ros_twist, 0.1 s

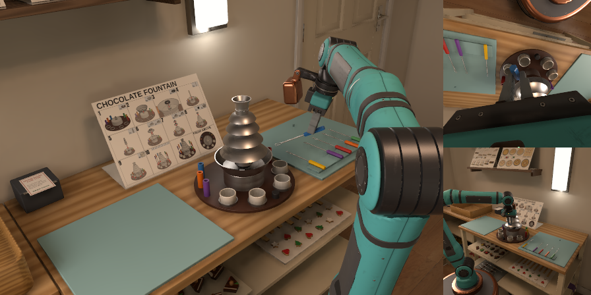R 312 -299 219, 24 4 -97, -21 98 -1, 12. Camera -136 676 729, 56 -69 -47, -79 -61 -5

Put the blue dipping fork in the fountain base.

twist: {linear: {x: 0.061, y: 0.152, z: 0.080}, angular: {x: -0.22, y: 0.50, z: 0.45}}
gripper: {position: 0.007}
